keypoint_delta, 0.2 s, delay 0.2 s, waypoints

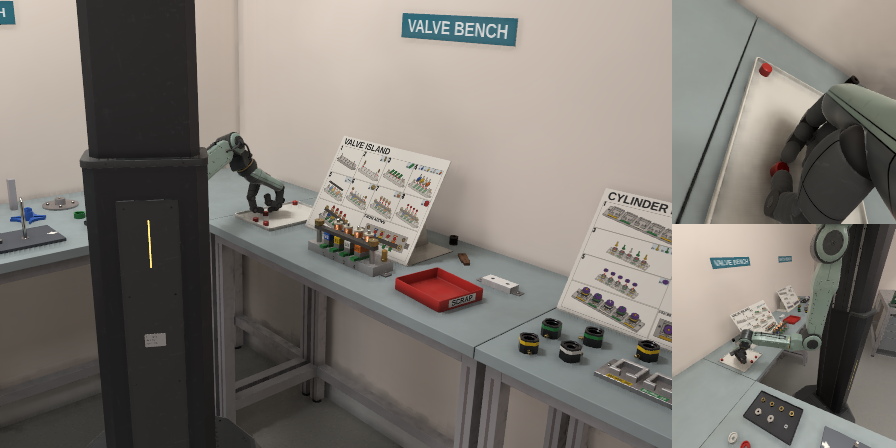R -201 655 2092, 0 100 0, 90 0 43, 3, tips 23 38 129, 24 69 130, 8 53 82, -13 49 73. Base. Camera 666, 1 31 95, 100 -3 0

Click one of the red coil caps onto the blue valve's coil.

R499485500506500502498500498t501505497i501496498m500500496r500501496
